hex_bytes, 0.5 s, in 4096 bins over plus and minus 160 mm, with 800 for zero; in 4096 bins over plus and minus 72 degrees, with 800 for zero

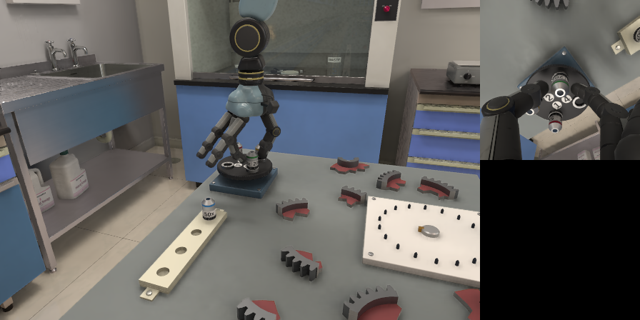R 22 322 801, 0 100 0, -89 0 -45, 35, tips 0 -31 176, 30 125 157, 0 28 178, -30 125 157. Camera 428, -1 39 92, 100 3 0

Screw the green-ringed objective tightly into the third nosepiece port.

80A80583B7F880823CC4B800800800800800800800800800800800800
